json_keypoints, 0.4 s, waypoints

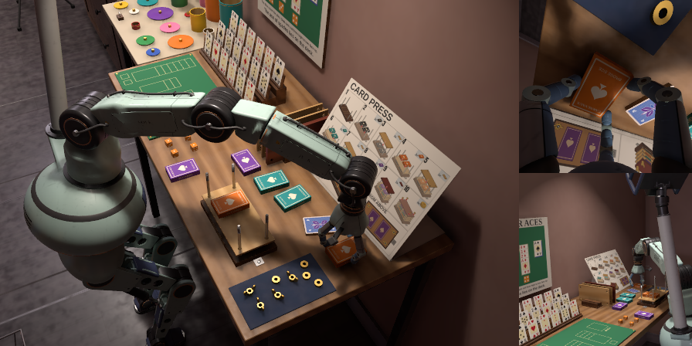R 446 -504 25, -1 1 -100, 2 100 1, 70, tips 0 -47 146, 34 23 146, -34 23 146. Base. Camera -105 -1112 1079, 32 63 -71, 89 -45 0
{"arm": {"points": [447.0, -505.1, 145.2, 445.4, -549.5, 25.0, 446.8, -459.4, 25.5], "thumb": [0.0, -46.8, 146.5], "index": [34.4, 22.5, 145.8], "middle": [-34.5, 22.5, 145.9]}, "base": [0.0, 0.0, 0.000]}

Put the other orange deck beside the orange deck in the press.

{"arm": {"points": [442.7, -501.6, 218.4, 441.2, -538.4, 98.3, 443.3, -464.4, 98.5], "thumb": [0.0, -34.1, 144.7], "index": [30.4, 14.5, 144.8], "middle": [-31.0, 13.5, 144.9]}, "base": [-0.3, -0.2, 0.000]}
